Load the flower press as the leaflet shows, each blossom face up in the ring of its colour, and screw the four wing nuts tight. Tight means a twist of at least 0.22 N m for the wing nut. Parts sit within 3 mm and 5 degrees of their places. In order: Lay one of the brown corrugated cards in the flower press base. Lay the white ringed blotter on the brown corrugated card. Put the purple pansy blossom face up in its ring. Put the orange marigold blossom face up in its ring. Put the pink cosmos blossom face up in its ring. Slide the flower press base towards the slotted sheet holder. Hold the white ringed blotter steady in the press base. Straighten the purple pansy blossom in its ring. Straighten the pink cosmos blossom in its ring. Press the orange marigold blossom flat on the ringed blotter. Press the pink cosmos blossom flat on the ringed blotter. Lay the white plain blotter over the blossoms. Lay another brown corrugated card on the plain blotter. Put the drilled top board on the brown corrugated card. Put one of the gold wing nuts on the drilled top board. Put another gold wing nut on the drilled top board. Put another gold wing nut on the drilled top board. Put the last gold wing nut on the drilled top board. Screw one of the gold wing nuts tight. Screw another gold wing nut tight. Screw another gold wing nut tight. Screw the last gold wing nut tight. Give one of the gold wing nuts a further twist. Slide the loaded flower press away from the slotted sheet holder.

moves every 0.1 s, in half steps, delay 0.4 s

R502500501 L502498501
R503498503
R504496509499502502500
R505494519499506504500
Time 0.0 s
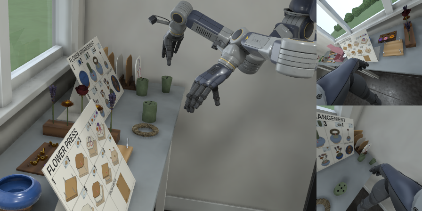C521 R520614670499600499487501599096t515488623i521606624m504606625r487607622l472604602e593592617 L547621566499600501587500550096t515512623i521394624m504394625r487393622l472396602e593561504

R506492532497508505500e488508517
R507488544498512507500e483512525
R509486553496514509500e481512530
R513480563495516514500e478512534
R517476570496520516500e477516541
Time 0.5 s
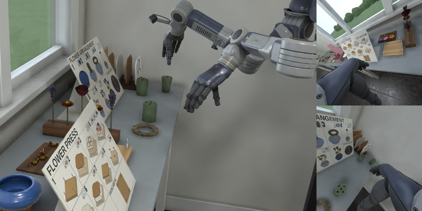C521 R520614671497600498489501599096t515488623i521606624m504606625r487607622l472604602e592592618 L547621566499600501587500550096t515512623i521394624m504394625r487393622l472396602e593561504

R521474577496522517500e475518547
R523470583497522519500e474520554
R528466588497522521500e476522562
R534460588498522525500e477524567
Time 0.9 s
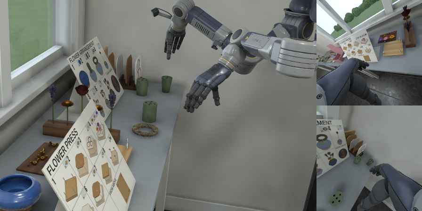C521 R521611682490599496499504600096t515488623i521606624m504606625r487607622l472604602e589595623 L547621566499600501587500550096t515512623i521394624m504394625r487393622l472396602e593561504

R539456589498520527500e481526573
R544454586501518529500e486528578
R549450583503516530500e491528582
R552448576507514529500e496530585
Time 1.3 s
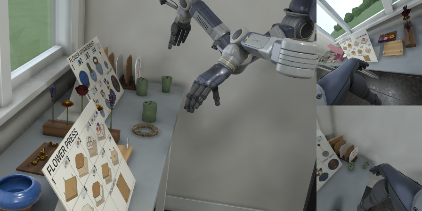C521 R525604699475597496515508599096t515488623i521606624m504606625r487607622l472604602e583599635 L547621566499600501587500550096t515512623i521394624m504394625r487393622l472396602e593561504

R554448569509512529500e504530590
R556448560513510528500e512530592
R559446554515510527500e519530592
R559450545516512525500e527528592
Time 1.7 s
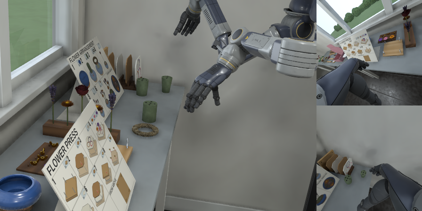C521 R533594718455589502527512596096t515488623i521606624m504606625r487607622l472604602e580605651 L547621566499600501587500550096t515512623i521394624m504394625r487393622l472396602e593561504

R555454540520516522500e535526592
R553458538520518522500e543526590
R550466535519520520500e548522587
R547472532519522520500e556520583
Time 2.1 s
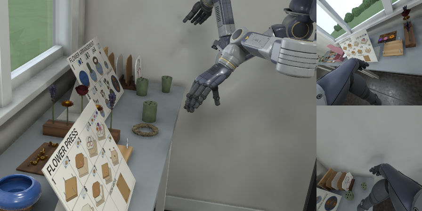C521 R544582732438577514532509594096t515488623i521606624m504606625r487607622l472604602e582611671 L547621566499600501587500550096t515512623i521394624m504394625r487393622l472396602e593561504

R545480530517524518500e562518577
R544490528514524517500e569516572
R543502524514520517500e575516564
R538512521512516514500e580516557
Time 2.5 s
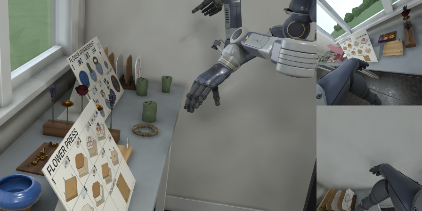C521 R555572741430563534544501590096t515488623i521606624m504606625r487607622l472604602e591617691 L547621566499600501587500550096t515512623i521394624m504394625r487393622l472396602e593561504

R533522519508512508500e580512548
R527534516504506501500e580508542
R515548513501494485500e581506538
R503560512496478468500e578498534
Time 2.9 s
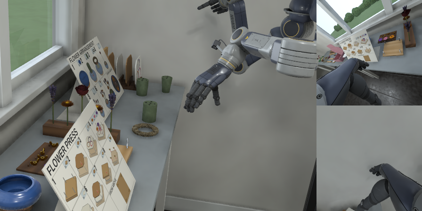C521 R564570748430548553559498581096t515488623i521606624m504606625r487607622l472604602e606620707 L547621566499600501587500550096t515512623i521394624m504394625r487393622l472396602e593561504

R494568508490464451500e571494530
R488568501488454443500e558488525
R488562495490448445500e548486521
R491556488491446449500e544488518
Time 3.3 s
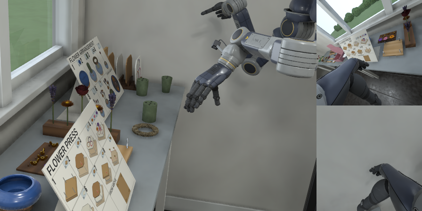C521 R569577752432546557562494578096t515488623i521606624m504606625r487607622l472604602e623622717 L547621566499600501587500550096t515512623i521394624m504394625r487393622l472396602e593561504

R496550484492446452500e539484515
R500542482493448456500e534484514
R503538481493450463500e530486511
R505532478494450468500e529488509
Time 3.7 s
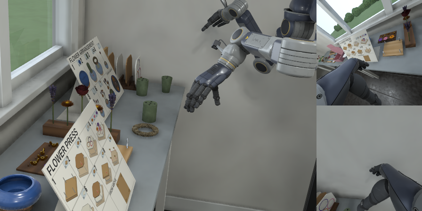C521 R567593752442574533529481594096t515488623i521606624m504606625r487607622l472604602e637621722 L547621566499600501587500550096t515512623i521394624m504394625r487393622l472396602e593561504

R509526479494452475500e529490507
R511522479495456479500e529490507
R512518481496460484500e526490504
R512514481497464486500e524490504
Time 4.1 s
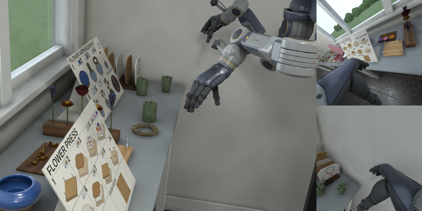C521 R567604748462592509485484597096t515488623i521606624m504606625r487607622l472604602e645618725 L547621566499600501587500550096t515512623i521394624m504394625r487393622l472396602e593561504

R512510483497468488500e519490503
R511508485496472493500e517492502
R509506487497476495500e515494502 L502500500
R510504489499482496500e511496501
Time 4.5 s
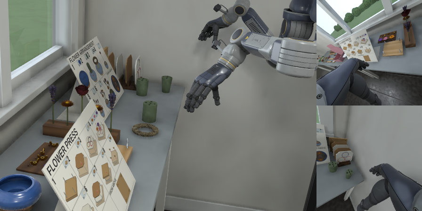C521 R569610743477597496451492587096t515488623i521606624m504606625r487607622l472604602e652616727 L547621566499600501587500550096t515512623i521394624m504394625r487393622l472396602e593561504

R508502490499486496500e509496502
R506500492498488499500e506496501
hold
R503500497500498500500
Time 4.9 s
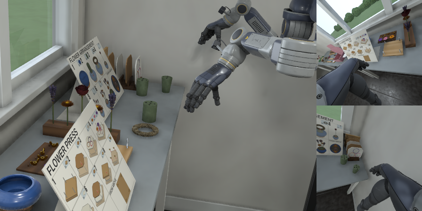C521 R571612739485598489433498574096t515488623i521606624m504606625r487607622l472604602e656614727 L547621566499600501587500550096t515512623i521394624m504394625r487393622l472396602e593561504

hold
hold
R502498500
hold
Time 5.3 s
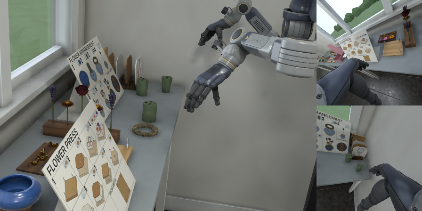C521 R572612738488598487427500568096t515488623i521606624m504606625r487607622l472604602e657613727 L547621566499600501587500550096t515512623i521394624m504394625r487393622l472396602e593561504

hold
R504496499
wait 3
B503500503
B511500510
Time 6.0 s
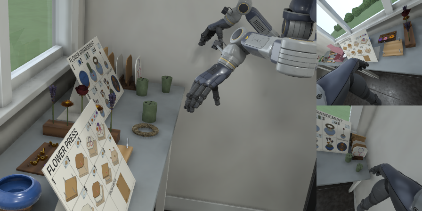C521 R573612738488599487427500568096t515488623i521606624m504606625r487607622l472604602e657613727 L547621566499600501587500550096t515512623i521394624m504394625r487393622l472396602e593561504

B522500520
B532500530
B540501537
B547502543
B552502548
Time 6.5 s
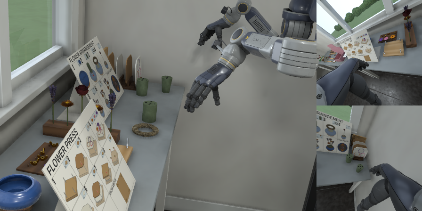C521 R570612737488598487426500567096t515488623i521606624m504606625r487607622l472604602e654613727 L547620565499600501586501551096t515512623i521394624m504394625r487393622l472396602e592561503

B555502552
B556502553
B556502552
B553502549
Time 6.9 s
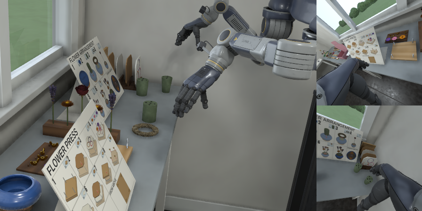C521 R540612727490598486419500559096t515488623i521606624m504606625r487607622l472604602e625613726 L535621553499600501580500560096t515512623i521394624m504394625r487393622l472396602e588561497

B548502545
B542501539
B534501532
B525501523
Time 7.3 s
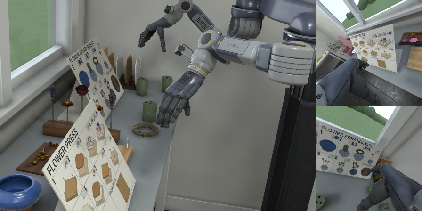C521 R499612705492599485411500545096t515488623i521606624m504606625r487607622l472604602e584613718 L522621533499600501570500572096t515512623i521394624m504394625r487393622l472396602e583561486

B515500514
hold
hold
hold
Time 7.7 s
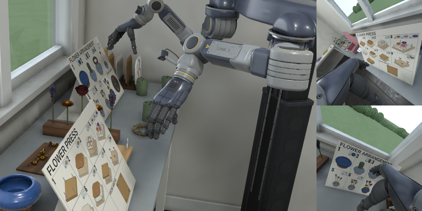C521 R470612684494599484406500534096t515488623i521606624m504606625r487607622l472604602e553613708 L514621516499600501560500580096t515512623i521394624m504394625r487393622l472396602e581561477

hold
hold
hold
hold
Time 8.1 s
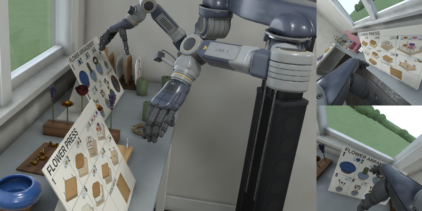C521 R465612680495599484405500532096t515488623i521606624m504606625r487607622l472604602e547613705 L513621513499600501558500581096t515512623i521394624m504394625r487393622l472396602e580561475

hold
R504498501 L504498501
R502506500e498506500 L502506500e498508500
R502520498e498520500 L502522500e498522500
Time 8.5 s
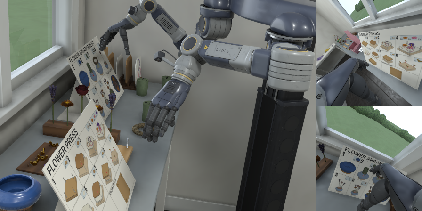C521 R465612680495599484405500532096t515488623i521606624m504606625r487607622l472604602e547613705 L513621513499600501558500581096t515512623i521394624m504394625r487393622l472396602e580561475

R502534498e498534500 L502534498e500534500
R502538498e498540502 L502538498e500540500
R502532500e498534502 L502532500e500534500
R502516500e498518502 L502516500e498520500
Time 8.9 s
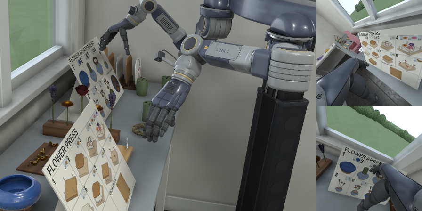C521 R465613680495599484405500532096t515488623i521606624m504606625r487607622l472604602e547614705 L513621513499600500558500581096t515512623i521394624m504394625r487393622l472396602e580562475

hold
hold
hold
hold
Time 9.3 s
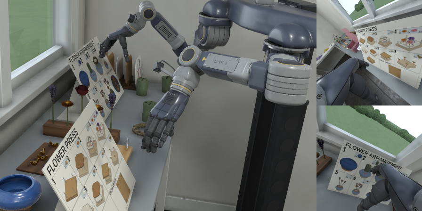C521 R465621680495599484405500532096t515488623i521606624m504606625r487607622l472604602e547622705 L513629513499600501558500581096t515512623i521394624m504394625r487393622l472396602e580569475

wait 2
Ri501500500r500487501l500497502
Ri502500500m501500500r500460494l502476507
Ri502500500m502500500r502439468l506444494
Rm502500500r503450451l507440465
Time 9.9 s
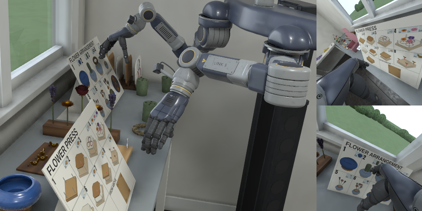C521 R465621680495599484405500532096t515488623i521606624m504606625r487607622l472604602e547622706 L513630513499600501558500581096t515512623i521394624m504394625r487393622l472396602e580570475

Rr502476457l504463454
Rr501495479l501491465
hold
Rt500501501i501497501m500498500r500501494l501501495
